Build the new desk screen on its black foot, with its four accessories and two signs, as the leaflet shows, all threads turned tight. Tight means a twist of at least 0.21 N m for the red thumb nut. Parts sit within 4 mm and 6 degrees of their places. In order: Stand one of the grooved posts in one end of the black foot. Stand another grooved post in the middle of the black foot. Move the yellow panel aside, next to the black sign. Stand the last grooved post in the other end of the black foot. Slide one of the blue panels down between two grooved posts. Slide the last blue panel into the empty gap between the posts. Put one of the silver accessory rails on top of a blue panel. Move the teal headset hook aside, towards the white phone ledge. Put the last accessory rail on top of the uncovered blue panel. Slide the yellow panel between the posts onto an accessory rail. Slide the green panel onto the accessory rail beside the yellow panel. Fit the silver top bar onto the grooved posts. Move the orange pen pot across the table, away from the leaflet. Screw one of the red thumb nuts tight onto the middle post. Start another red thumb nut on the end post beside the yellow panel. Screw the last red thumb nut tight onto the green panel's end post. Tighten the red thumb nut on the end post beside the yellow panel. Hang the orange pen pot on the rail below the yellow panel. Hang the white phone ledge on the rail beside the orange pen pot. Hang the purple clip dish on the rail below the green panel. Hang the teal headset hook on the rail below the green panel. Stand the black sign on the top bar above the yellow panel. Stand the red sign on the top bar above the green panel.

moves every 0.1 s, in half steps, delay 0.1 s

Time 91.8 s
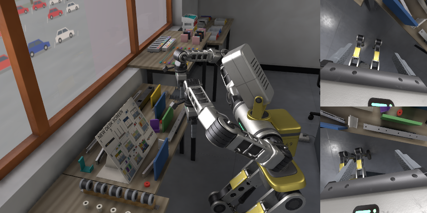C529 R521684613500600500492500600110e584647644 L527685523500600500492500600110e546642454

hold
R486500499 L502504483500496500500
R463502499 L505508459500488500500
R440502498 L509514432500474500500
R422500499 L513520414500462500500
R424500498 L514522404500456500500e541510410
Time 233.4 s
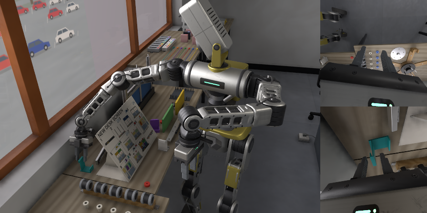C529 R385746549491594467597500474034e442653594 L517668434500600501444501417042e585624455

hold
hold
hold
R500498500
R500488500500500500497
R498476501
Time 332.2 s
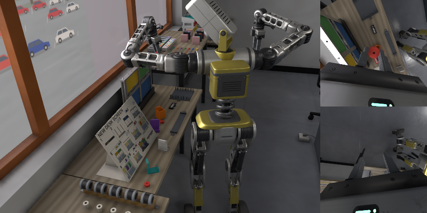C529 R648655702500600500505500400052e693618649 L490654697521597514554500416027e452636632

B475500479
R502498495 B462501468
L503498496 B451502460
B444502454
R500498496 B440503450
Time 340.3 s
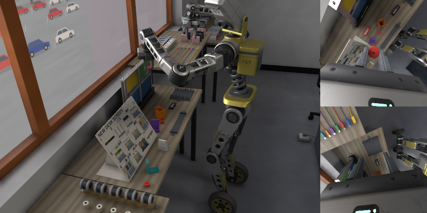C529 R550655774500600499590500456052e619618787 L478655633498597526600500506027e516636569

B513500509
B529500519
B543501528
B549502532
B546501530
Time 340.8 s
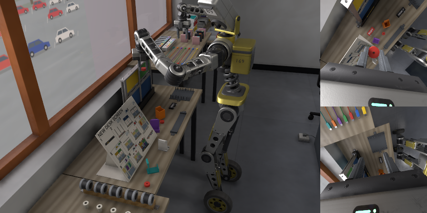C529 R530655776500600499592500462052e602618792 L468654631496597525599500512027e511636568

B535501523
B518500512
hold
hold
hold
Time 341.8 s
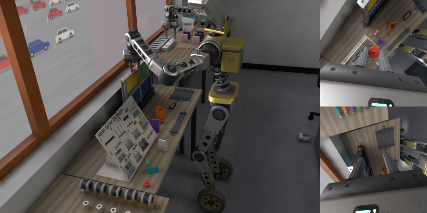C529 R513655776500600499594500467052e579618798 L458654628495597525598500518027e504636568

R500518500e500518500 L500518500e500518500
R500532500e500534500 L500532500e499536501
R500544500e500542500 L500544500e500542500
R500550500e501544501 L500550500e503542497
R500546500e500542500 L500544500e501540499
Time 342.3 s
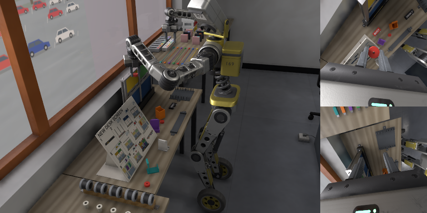C529 R513663776500600499594500467052e579625798 L458663628495597525598500518027e504642568

R500542500e500542500 L500542500e500542500
R500540500e500542500 L500542500e500542500
R500540500e500542500 L500540500e500540500
R500534500e499538499 L500534500e497540503
R500522500e499530499 L500522500e496532504
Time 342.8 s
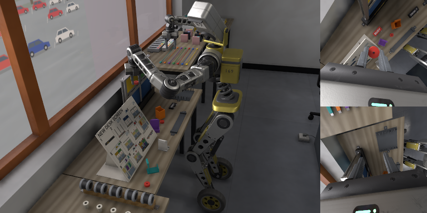C529 R513675776500600499594500467052e580636798 L458674628495597525598500518027e505654568

hold
hold
hold
hold
hold
E496501
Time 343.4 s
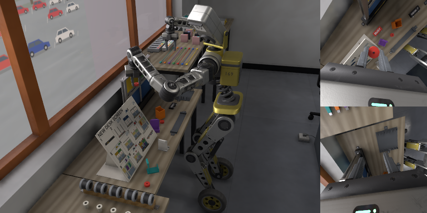C529 R513677776500600499594500467052e579640798 L458676628495597525598500518027e504658568

E478502
E448504
E414506
E384508
E365509
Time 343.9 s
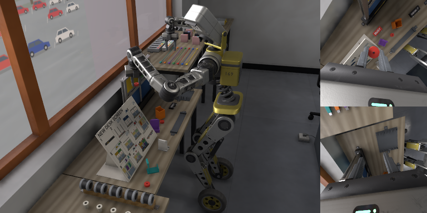C529 R513677776500600499594500467052e579640798 L458676628495597525598500518027e504658568

E357510
E362509
E379508
E408506
E444504
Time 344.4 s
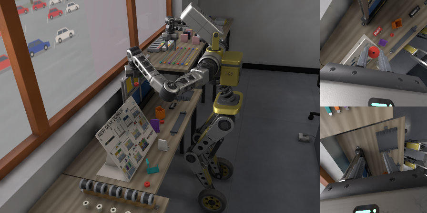C529 R513677776500600499594500467052e579640798 L458676628495597525598500518027e504658568

hold
hold
hold
hold
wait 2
L493492523
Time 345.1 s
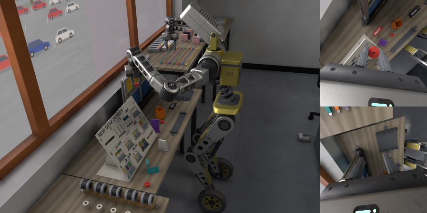C529 R513677776500600499594500467052e579640798 L458676628495597525598500518027e504658568

L485484550499500498500
Re500500500 L483472572501500496500e453476554
L486462583502498495500e455456560
L491456590502498495500e462442562
L495454591502500493500e469436564
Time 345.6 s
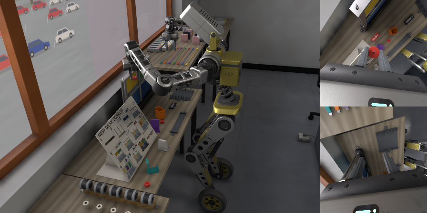C529 R513677776500600500594500467052e579640798 L455670642498597526598497518027e495653579

L497454590502500493500e478430565
L499458589502500495500e483434567
L501462593501498497500e485448573
L501466595e489450578
L502474597501500502500e491460579
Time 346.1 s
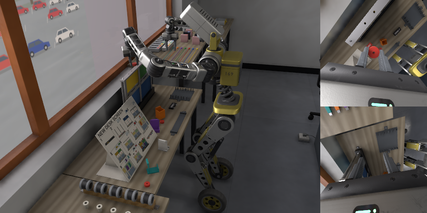C529 R513677776500600500594500467052e579640798 L454658667503596526598492519027e489636598

L502482597501502504500e494472580
L500500597500502506500
L498516598499500509500
L496534592499500509500
L495550582500500506500
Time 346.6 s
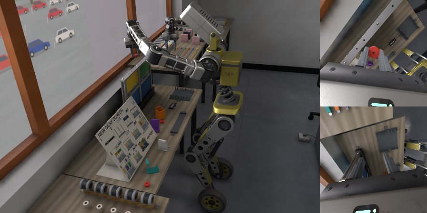C529 R513677776500600499594500467052e579640798 L455656694500597526598496518027e487629621

L493566572501502504500
L494574561501502504500
L494564544
L495548527
L496526512
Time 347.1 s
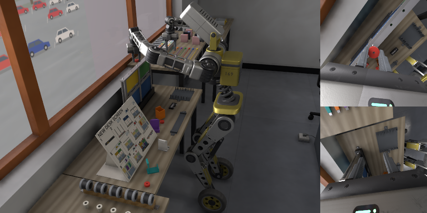C529 R513677776500600499594500467052e579640798 L453673712496597525599500517027e486635635

hold
hold
L502498499
hold
L499502498
L499504498
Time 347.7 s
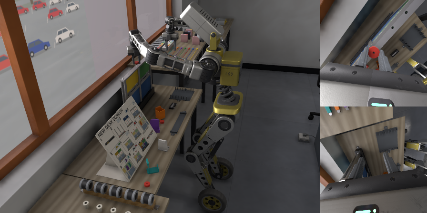C529 R513677776500600499594500467052e579640798 L453676714496597526598500517027e485637636

L499508498499500503500
L500510500
L500510500
L500510500
L500508500
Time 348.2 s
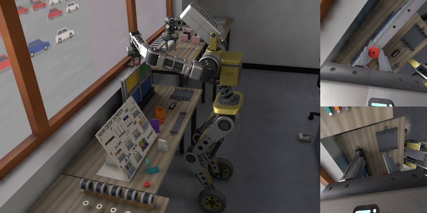C529 R513677776500600499594500467052e579640798 L452678714495597525598501517027e485637635

hold
hold
L500502500500500500513
hold
hold
hold
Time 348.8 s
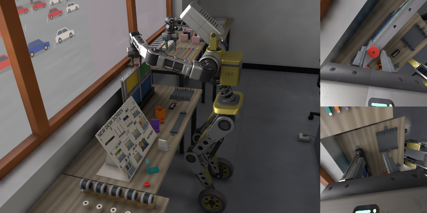C529 R513677776500600499594500467052e579640798 L453679714495597525598501517040e485638635

L500498500493500498500
L500500500479500495500
L500502500468500494500
L500502500466500495500
L502498499473500497500
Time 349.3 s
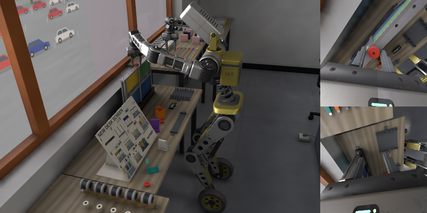C529 R513677776500600499594500467052e579640798 L452679714498599512598500517040e488637645

L502498499
hold
hold
L500500500500500500480
hold
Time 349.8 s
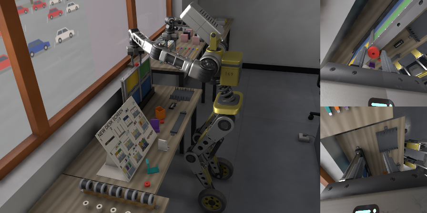C529 R513677776500600499594500467052e579640798 L453679713500600500599500517040e491637654

hold
hold
L500500500500500500492
L500502500
hold
L500504500
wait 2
L498504501499548498500
L498504501499596498500
L500504500500616500500
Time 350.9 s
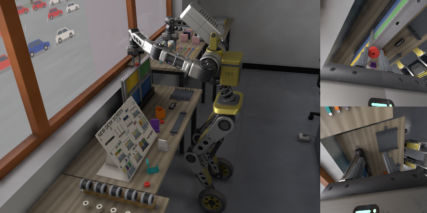C529 R513677776500600499594500467052e579640798 L453679713500600500600500504027e491637654

L502502499500618500500
L500502500499618498500
L500502500499616498500
L502502499500616500500
L502502499500616500500
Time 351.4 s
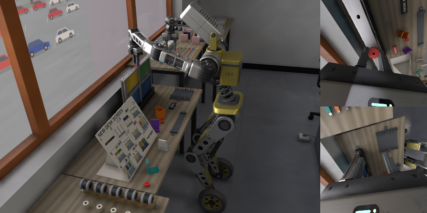C529 R513677776500600499594500467052e579640798 L452679714500600500550500413027e491638654

L500502500499616498500
L500502500499616498500
L500502500500616500500
L502502499500616500500
L502502499499616498500
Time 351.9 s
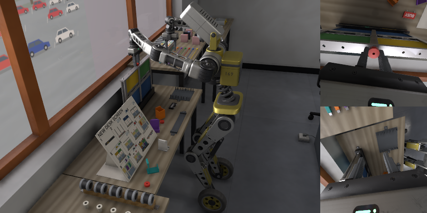C529 R513677776500600499594500467052e579640798 L453679714500600500446500416027e491639654

L500502500499618498500
L500502500499618498500
L502502499500616500500
L502502499500616500500
L499502498499616498500
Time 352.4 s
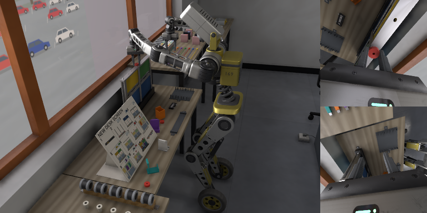C529 R513677776500600499594500467052e579640798 L453679714500600500401500510027e490640654

L500502500499616498500
L500502500500616500500
L500502500500616500500
L500502500499616498500
L500502500498616501500
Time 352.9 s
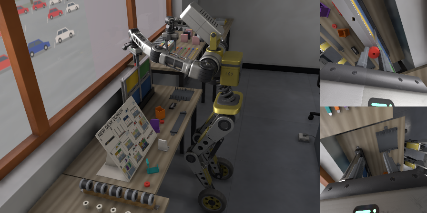C529 R513677776500600499594500467052e579640798 L453679714500600501463499593027e490640654

L500500500500616500500
L499500498500616500500
L500500500500608500500
L500500500500568500500
L500500500500524500500
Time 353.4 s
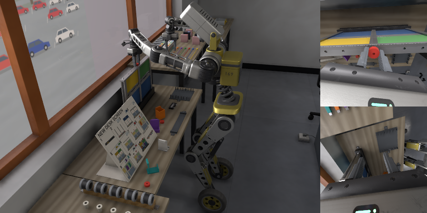C529 R513677776500600499594500467052e579640798 L453679713500600500564500577027e490641654

hold
hold
L500500500500500500511
hold
hold
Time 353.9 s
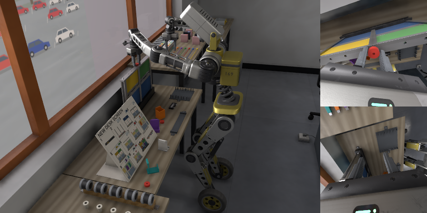C529 R513677776500600499594500467052e579640798 L453679713500600500572500569038e490641654

hold
L500500500500474500500
L500500500500426500500
L500500500500394500500
L500500500500384500500
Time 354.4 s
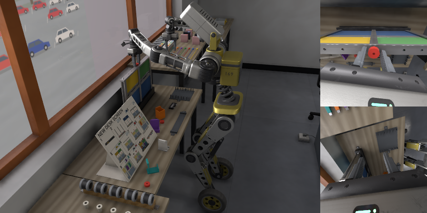C529 R513677776500600499594500467052e579640798 L453680714500600500543500590038e490641654

L500500500500384500500
L500500500500384500500
L500500500500382500500
L500500500500382500500
L500500500500384500500
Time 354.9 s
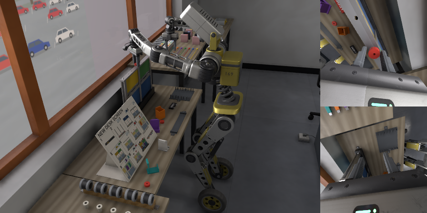C529 R513677776500600499594500467052e579640798 L453680713500600500439500579038e490640654

L500500500500384500500
L500500500500382500500
L500500500500382500500
L500500500500382500500
L500500500500384500500
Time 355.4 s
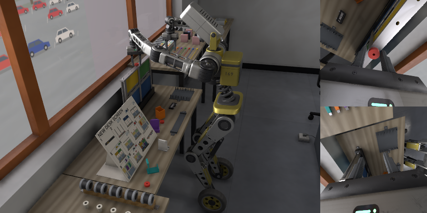C529 R513677776500600499594500467052e579640798 L453680713500600500402500481038e491640654

L500500500500384500500
L500500500500382500500
L500500500500382500500
L500500500500384500500
L500500500498384501500
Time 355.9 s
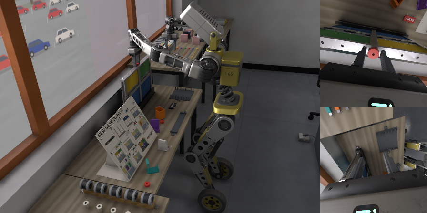C529 R513677776500600499594500467052e579640798 L453680713500600500473500404038e491639654

L500500500498382501500
L500500500500382500500
L500500500500384500500
L500500500500384500500
L500500500500382500500
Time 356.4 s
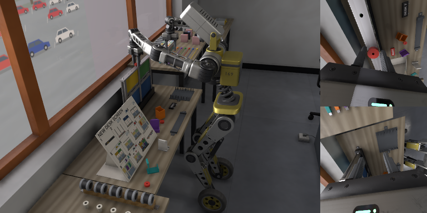C529 R513677776500600499594500467052e579640798 L453680714500600500574500432038e491639654

L500500500500382500500e502490499
L500500500500382500500
L500500500500410500500
L500500500500456500500
L500500500
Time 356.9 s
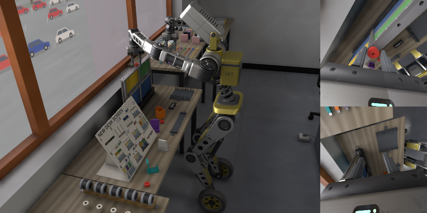C529 R513677776500600499594500467052e579640798 L453680714500600500598500521038e491637654

hold
hold
L500500500500500500482
hold
hold
hold
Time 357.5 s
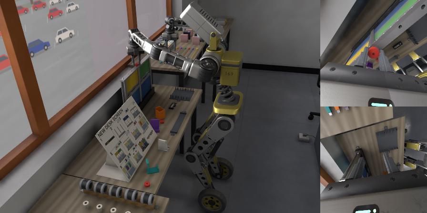C529 R513677776500600499594500467052e579640798 L453680714500600500597500523028e491637654

L500500500500528500500
L500500500500574500500
L500500500500606500500
L500500500500616500500
L500500500500618500500
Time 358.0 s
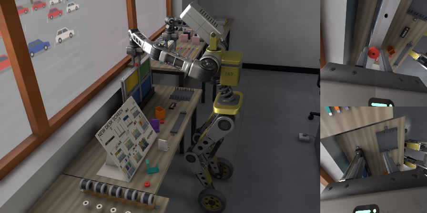C529 R513677776500600499594500467052e579640798 L453680714500600500594500466028e491638654

L500500500500618500500
L500500500500616500500
L500500500500616500500
L502500499500618500500
L502500499499618498500
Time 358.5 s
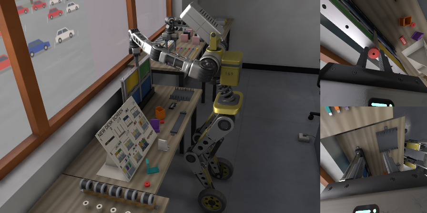C529 R513677776500600499594500467052e579640798 L453680714500600500512500401028e491638654

L500500500499618498500
L500500500500618500500
L502500499500618500500
L500500500500616500500
L500500500500616500500
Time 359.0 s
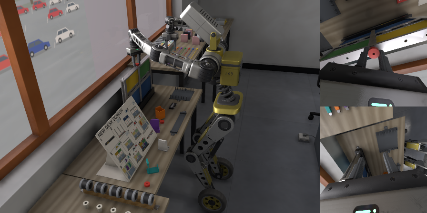C529 R513677776500600499594500467052e579640798 L453680714500600500416500445028e491639654

L500500500500618500500
L500500500500618500500
L500500500499618498500
L500500500499618498500
L502500499500618500500
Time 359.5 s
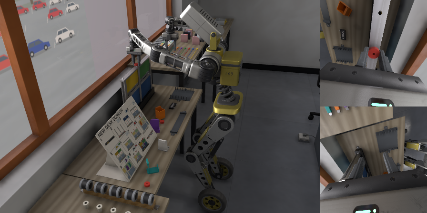C529 R513677776500600499594500467052e579640798 L452680714500600500414500550028e491640654

L501500497500618500500
L499500498499616498500
L500500500499616498500
L502500499500618500500
L502500499500618500500
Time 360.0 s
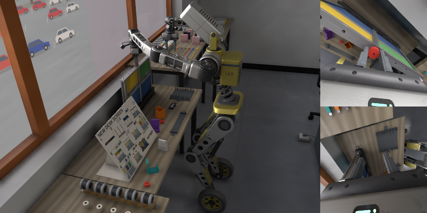C529 R513677776500600499594500467052e579640798 L453680714500600500506500600028e490641654

L500500500500618500500
L500500500498592501500
L500500500498544501500
hold
hold
